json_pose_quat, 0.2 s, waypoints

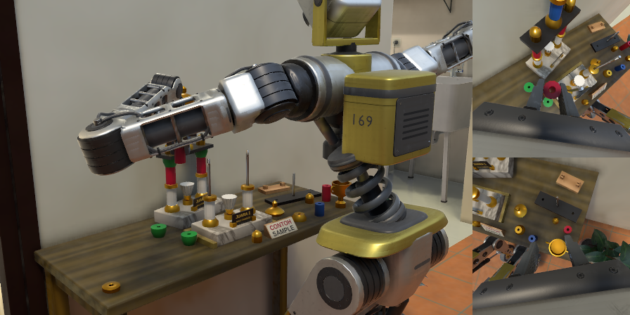R 318 -341 207, 37 20 -91, 48 -88 0, 50. L 432 147 243, 41 -44 -80, -74 -67 0, 27. Base. Camera -617 893 532, 72 -65 -24, -67 -74 -1
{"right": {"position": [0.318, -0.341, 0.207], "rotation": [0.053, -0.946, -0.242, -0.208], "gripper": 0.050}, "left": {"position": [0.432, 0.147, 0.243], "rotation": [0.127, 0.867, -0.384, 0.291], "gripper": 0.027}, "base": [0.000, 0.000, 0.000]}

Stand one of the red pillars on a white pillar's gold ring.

{"left": {"position": [0.408, 0.109, 0.260], "rotation": [0.132, 0.860, -0.399, 0.288], "gripper": 0.000}}
